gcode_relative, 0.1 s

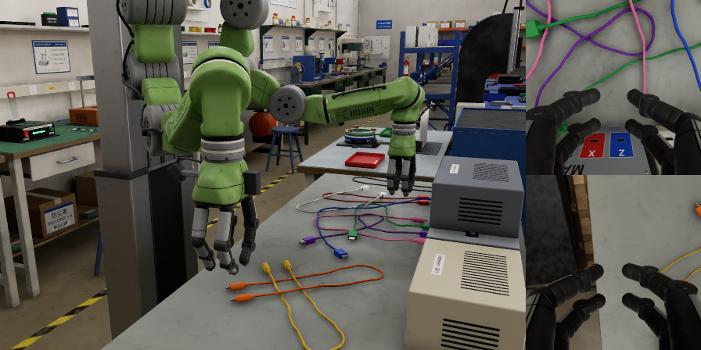R 361 -441 190, 0 0 -100, 0 100 0, 19, tips 19 -17 146, 18 17 147, -18 17 147, -18 -17 147. L 492 297 111, 1 -1 -100, 6 100 -1, 27, tips 19 22 146, 18 -22 146, -18 -22 146, -18 21 146. Base. Camera 685 -1019 487, -40 88 -25, 91 41 -2

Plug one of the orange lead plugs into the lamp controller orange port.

T1 G91 G1 X-0.2 Y-0.7 Z-0.2 A0.0 B0.0 C0.0 S18.4
T2 G91 G1 X-0.2 Y-0.6 Z0.3 A0.0 B0.0 C0.0 S27.6
M100 (base) 5.7 -24.0 0.0
